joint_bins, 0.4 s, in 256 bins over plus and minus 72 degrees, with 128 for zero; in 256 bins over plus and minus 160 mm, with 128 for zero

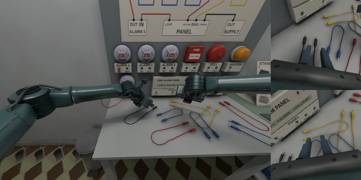R joints 121 51 -125 117 -122 77 101, 529 -298 119, 60 -35 -71, -51 -86 -1, 28. L joints 89 16 -95 87 -106 42 22, 550 -104 68, 39 -58 -71, -83 -55 0, 28. Torso joints 255. Base. Head -2 31. Camera 119 -3 426, 85 -3 -52, -3 -100 0

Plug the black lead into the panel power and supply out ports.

128 128 128 128 128 128 128 64 124 120 127 117 124 125 130 64 128 128 128 128 128 128
